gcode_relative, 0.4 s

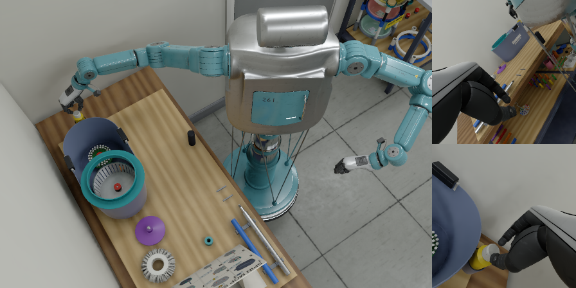R 21 -812 252, 2 -4 -100, 42 -91 4, 10, tips 15 29 124, 15 62 126, 6 44 74. L 300 241 208, 1 -34 -94, -7 94 -34, 2, tips 15 -34 124, 16 -59 125, 6 -44 74. Base. Camera 979 -224 1775, -46 -1 -89, 2 100 -2

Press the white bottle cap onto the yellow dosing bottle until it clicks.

T1 G91 G1 X0.0 Y0.0 Z0.0 A0.0 B0.0 C0.0 S0.0
T1 M100 (thumb) 0.2 4.7 0.1
T1 M100 (index) 1.3 -7.0 0.2
T2 G91 G1 X0.0 Y0.0 Z0.0 A0.0 B0.0 C0.0 S2.3
